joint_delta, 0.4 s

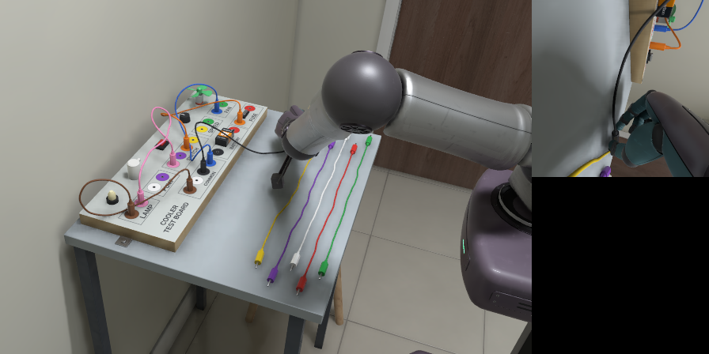R joints -28 71 -48 104 -73 20 89, 497 -264 831, -36 -75 -56, 89 -45 1, 8, tips 14 31 124, 15 63 125, 7 44 75, -10 40 66, -21 40 59. Torso joints 670. Base. Camera 288 787 1534, 22 -76 -61, -94 -32 7

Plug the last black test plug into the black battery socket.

R500499498501499498501492t501509500i501491501m500500499l500500500 B500500500
